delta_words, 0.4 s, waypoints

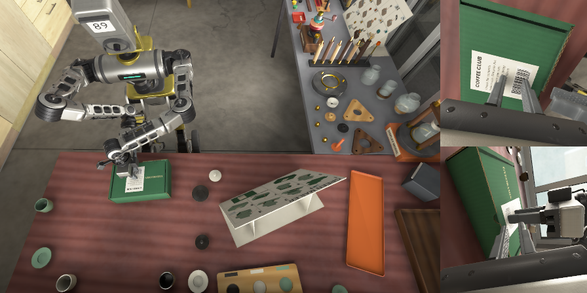R -409 905 427, 17 35 -92, 3 -94 -35, 19. L -397 923 356, 1 100 -6, -11 6 99, 30. Base. Camera 1014, -2 89 46, 100 3 0

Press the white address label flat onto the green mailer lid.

R left 46 up 29 away 2 tipaway 6 cw 8 tipleft 1 open 28 L right 52 up 61 away 10 tipaway 3 ccw 6 tipleft 1 open 25 B500500500
